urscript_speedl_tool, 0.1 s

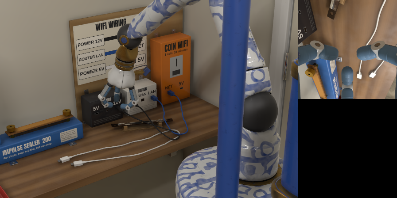R -117 662 1422, -21 96 17, 5 19 -98, 29, tips 0 -23 133, 20 11 133, -19 11 133. Base. Camera 790, -1 41 91, 100 2 0

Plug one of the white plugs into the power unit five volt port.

speedl(in_tool([-0.246, 0.126, 0.033, -0.38, 0.07, -0.68]), a=5)
rq_move(203)
set_thumb([0.000, 0.000, 0.000])
set_index([0.000, 0.000, 0.000])
set_middle([0.000, 0.000, 0.000])
set_base([0.000, 0.000, 0.00])
